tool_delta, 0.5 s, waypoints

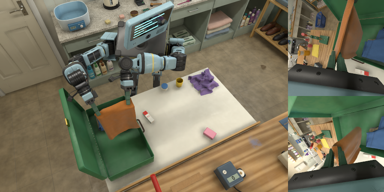R -266 882 527, 42 72 -55, -31 69 66, 13. L -113 883 593, 3 71 -71, -32 68 66, 7. Base. Camera 1240, -2 81 58, 100 3 0

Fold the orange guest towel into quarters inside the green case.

R508539542498500500493 L487538541499500500499 B500500500
